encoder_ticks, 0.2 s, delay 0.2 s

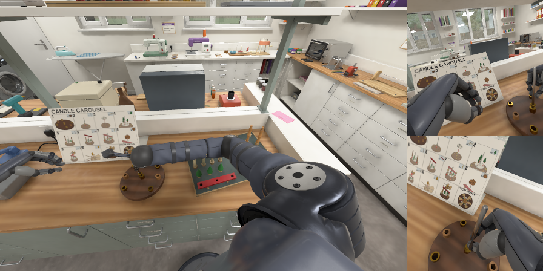R joints 53 29 -67 105 21 -84 104, 578 -66 114, 17 35 -92, 86 -50 -3, 0, tips 15 37 124, 16 55 126, 6 44 64, -10 41 58, -22 42 52. L joints 63 32 -51 51 120 -62 -41, 685 152 212, -9 -62 -78, -69 60 -40, 5, tips 15 -37 125, 21 -57 126, 4 -57 126, -12 -57 122, -28 -60 109. Torso joints 782. Base. Head -41 43. Camera 113 -55 639, 55 -48 -68, -66 -75 0
2646,2377,1283,3246,2288,1088,3226,0,15,37,124,16,55,126,6,44,64,-10,41,58,-22,42,52,2770,2410,1470,2634,3413,1343,1578,5,15,-37,125,21,-57,126,4,-57,126,-12,-57,122,-28,-60,109,782,0,0,2048,1577,2537

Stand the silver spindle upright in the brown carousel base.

2635,2377,1279,3238,2277,1101,3228,0,16,44,122,17,48,123,6,44,64,-10,41,58,-22,42,52,2770,2410,1470,2635,3413,1344,1578,5,15,-36,125,21,-57,126,4,-57,126,-12,-57,122,-28,-59,109,782,0,0,2048,1578,2537
